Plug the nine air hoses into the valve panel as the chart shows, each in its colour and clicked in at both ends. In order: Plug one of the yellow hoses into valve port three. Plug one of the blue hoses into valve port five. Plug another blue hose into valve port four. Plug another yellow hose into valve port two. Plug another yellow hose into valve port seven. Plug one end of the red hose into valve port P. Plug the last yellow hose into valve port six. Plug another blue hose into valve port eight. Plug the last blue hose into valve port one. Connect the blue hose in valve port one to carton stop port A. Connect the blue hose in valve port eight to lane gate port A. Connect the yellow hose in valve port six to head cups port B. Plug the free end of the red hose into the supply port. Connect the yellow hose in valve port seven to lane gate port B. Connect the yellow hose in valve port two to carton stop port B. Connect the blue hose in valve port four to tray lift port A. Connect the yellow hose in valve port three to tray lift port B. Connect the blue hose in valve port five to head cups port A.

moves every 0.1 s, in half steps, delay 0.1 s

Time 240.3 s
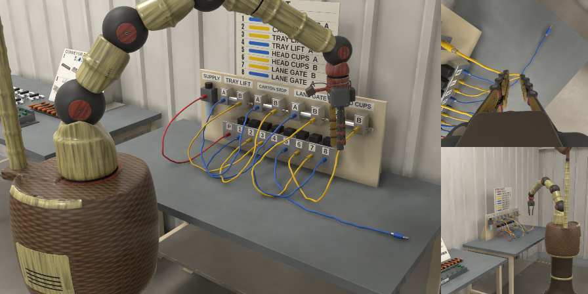C522 R590641600509600500493500400025e490526579

R577512409500526498500
R573518411498526498500
R570532416498528498500
R561554423500528498500
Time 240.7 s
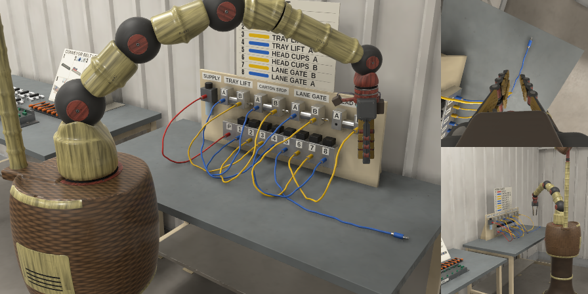C522 R606644582508600498474500403025e501537571

R552578435500528498500
R543594442500528498500
R542598447500526498500
R540592449499522496500
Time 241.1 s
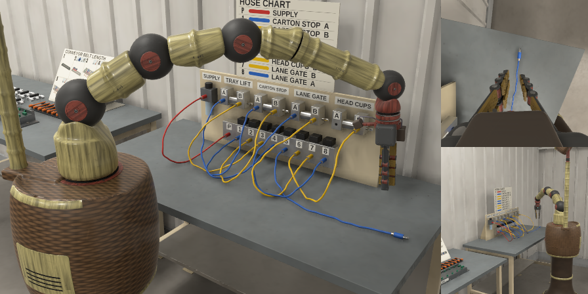C522 R617661569507600496456500410025e511556565

R537586452499518496500
R530570459500512498500
R522550470
R513526482
